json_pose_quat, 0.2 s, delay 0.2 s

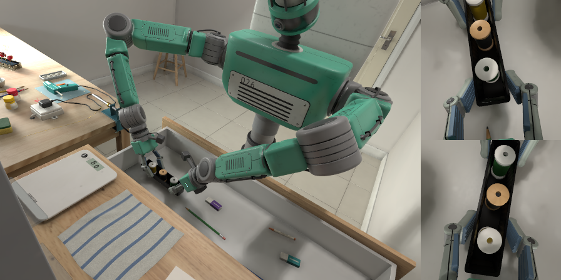R 392 -223 47, 0 55 -84, 100 1 0, 42. L 391 -113 46, 1 -61 -80, -100 -1 0, 42. Base. Camera 872 285 737, -68 -42 -60, -61 78 14
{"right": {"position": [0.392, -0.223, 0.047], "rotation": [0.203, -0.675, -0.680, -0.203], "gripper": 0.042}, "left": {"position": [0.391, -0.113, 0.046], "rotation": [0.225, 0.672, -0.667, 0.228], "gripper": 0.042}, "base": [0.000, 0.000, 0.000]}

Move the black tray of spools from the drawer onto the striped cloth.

{"right": {"position": [0.398, -0.212, 0.136], "rotation": [0.204, -0.674, -0.680, -0.202], "gripper": 0.037}, "left": {"position": [0.398, -0.103, 0.136], "rotation": [0.224, 0.673, -0.667, 0.228], "gripper": 0.037}}
